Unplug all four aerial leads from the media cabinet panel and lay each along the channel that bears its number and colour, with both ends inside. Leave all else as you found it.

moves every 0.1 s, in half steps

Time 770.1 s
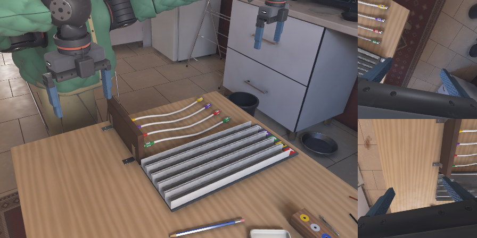C534 R448587395500600500573500568110e322550399 L578586500500600500573500568110e563551625

R499500501500500500460 L499500501500500500460
R501502504500504500460 L494504497500504500460
R509506508500512500460 L489508492500510500460
R516510513500520500460 L483514483500518500460
R523512517500528500461 L476518476500526500470
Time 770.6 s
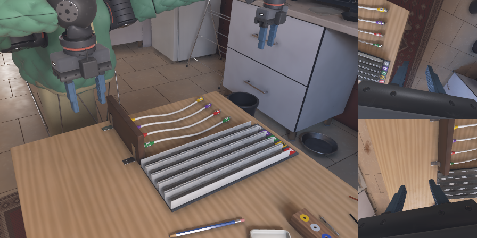C534 R451588397500600500580500559042e324549399 L575588497500600500580500560032e563551623

R528514520500534500500 L472522472500530500500
R533514521500536500500 L472522469500532500500
R533514524499538499500e544486498 L469524466500536500500e503504455
R533514524499538499500e542486500 L467526468499536499500e503502458
R533514524500538500500e544490498 L467524468499534499500
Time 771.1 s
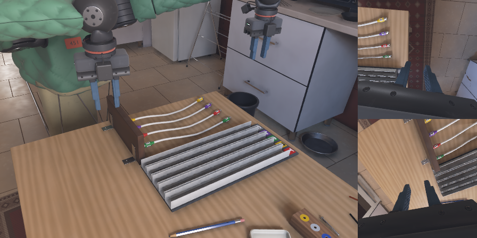C534 R460591403500600500596500529032e332546399 L568594489500600500595500533032e564552615

R531516523500538500500e544494498 L467524468500534500500
R534516523500538500500e545492500 L469526466500536500500
R533514521501538499500 L470526468500536500500
R533512524499538499500 L467524468500536500500
R533514524499538499500 L466524466499534501500
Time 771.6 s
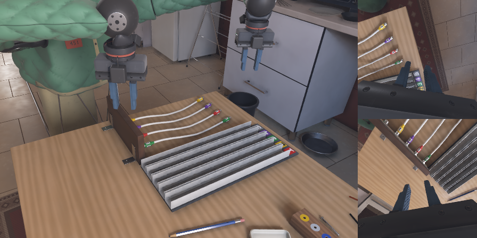C534 R469595409500600500600500493032e342544399 L560601479500600500600500499032e565554606

R533516524500538500500 L470524468499534501500
R531516523500538500500e547492504 L470524468500534500500e498508453
R531518523500538500500e545490506 L467526468500534500500e498506451
R530520521500538497500 L467522468499534499500
R526524520499538499500 L469524466499536499500
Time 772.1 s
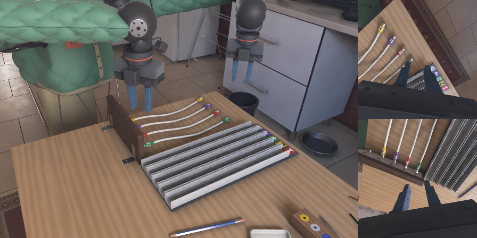C534 R478600414500600500591500457032e351541400 L552607470500600500594500467032e565557597

R523530517500536500500 L470526468500534500500
R520534514501536499500 L470530470500534500500
R514540511500538500500 L473534473500534500500
R509542508500538500500e525506500 L476538476500534500500e497518460
R503542506499538499500e520506500 L480542480500536500500e498520465
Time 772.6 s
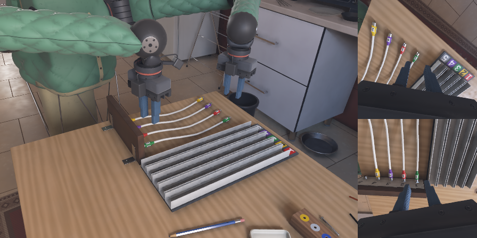C534 R483610417500600500570500429032e357542401 L545616462500600500579500439032e564561588

R500538503499536499500e516510499 L484542487499532499500e500524472
R497536503500532500500e517512497 L490540493500528500500e501526479
R499528501500526500500 L494534497499524501500e501522484
R499520501500518500500 L497524500499516501500
R499512501500510500500 L499514501500510500500
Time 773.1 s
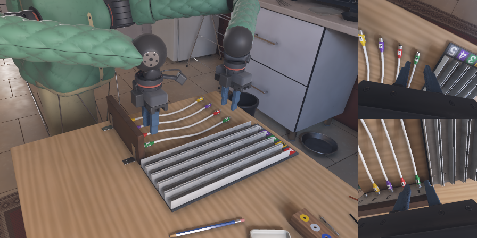C534 R482618417499600500551500414032e358543400 L543625460499600500564500423032e565565585

hold
R499502501
hold
L499502501
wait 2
R497500503 L497502503
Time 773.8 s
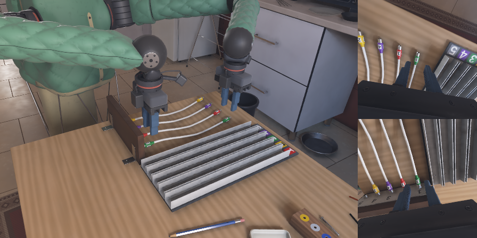C534 R482618417500600500550500413032e359543400 L543626460500600500563500422032e565566585

hold
hold
R497506500 L499504501
R492530497 L497530503
R484554496 L496556504500498500500
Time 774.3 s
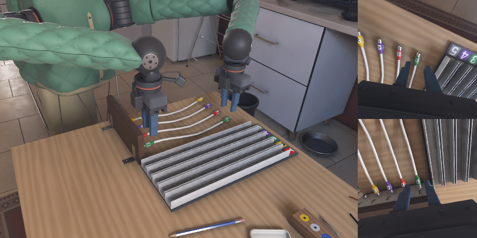C534 R482621417500600500550500414032e358544400 L543628461500600500563500422032e565567585

R487560496 L494560503
R494546497e511522494 L496544501e501520487
R497530500e514514497 L497528503e499510487
R497516503e513510499 L499514501
L499506501
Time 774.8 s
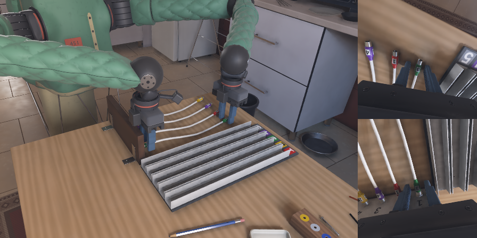C534 R480632416499600500550500414032e358549398 L543639461500600500563500423032e566571585

R499502501
R499502501500500500468 L499502501499498499468
hold
R499500501 L499500501500500500500
hold
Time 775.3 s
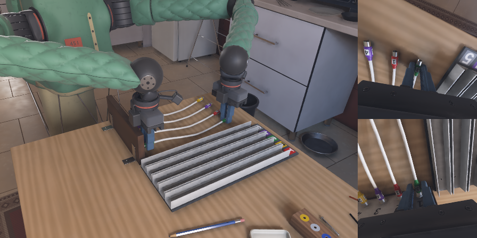C534 R480632416499600500550500414020e358549398 L543639461500600500564500423015e566571585

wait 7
L499498501
hold
hold
hold
R504500504 L503494503
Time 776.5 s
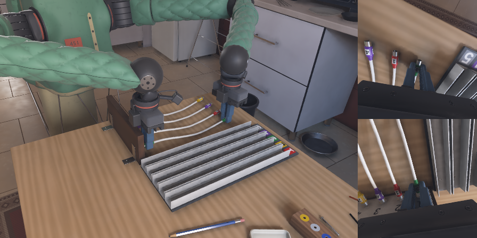C534 R480632416499600500550500414011e358549398 L543639461500600500564500423011e566571585

R511500508 L507484507
R520500514 L514474511
R524496515500500497500 L520466514
R518474513 L516452510500504500500
R504450507 L504440504500510500500e496476496
